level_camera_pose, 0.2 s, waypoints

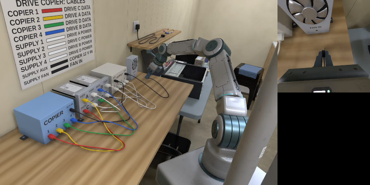R 90 519 1214, -41 89 22, 46 -1 89, 10. Base. Camera 548, 3 47 88, 100 -6 0
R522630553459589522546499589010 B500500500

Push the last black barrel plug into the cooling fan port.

R520622553459589521545499589000
